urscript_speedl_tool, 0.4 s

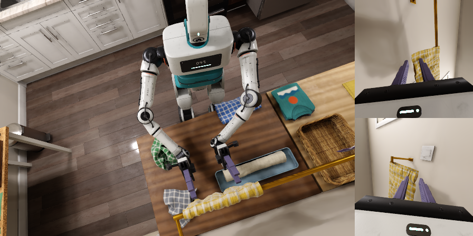R -59 881 -22, 23 -66 -71, 20 75 -63, 36. L 136 891 41, 24 -66 -71, -20 -75 63, 37. Base. Camera 1976, -13 93 34, 99 14 0

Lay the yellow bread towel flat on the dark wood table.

speedl(in_tool([-0.002, 0.002, 0.105, 0.02, 0.00, 0.00]), a=5) # right
rq_move(183) # right
speedl(in_tool([0.001, -0.003, 0.103, -0.02, 0.00, 0.00]), a=5) # left
rq_move(181) # left
set_base([0.000, 0.000, 0.000])
